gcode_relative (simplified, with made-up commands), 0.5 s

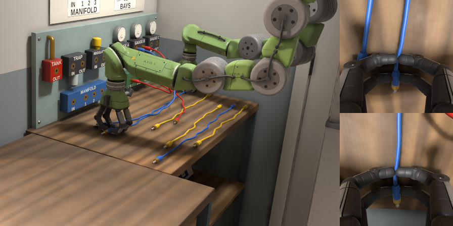R 584 -333 -3, 0 0 -100, 100 8 0, 0, tips 18 -8 129, 18 7 129, -18 11 128, -18 -12 128. L 574 252 -2, 0 0 -100, -99 11 0, 0, tips 18 9 130, 18 -6 130, -18 -12 129, -18 11 128. Base. Camera -218 1524 589, 40 -86 -32, -89 -45 9

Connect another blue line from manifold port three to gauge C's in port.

T1 G91 G1 X2.8 Y2.4 Z67.7 A0.0 B-0.1 C4.0 S0.0
T1 M100 (middle) 0.0 -1.0 0.4
T2 G91 G1 X5.9 Y-15.6 Z35.7 A0.0 B-0.7 C-7.1 S0.0
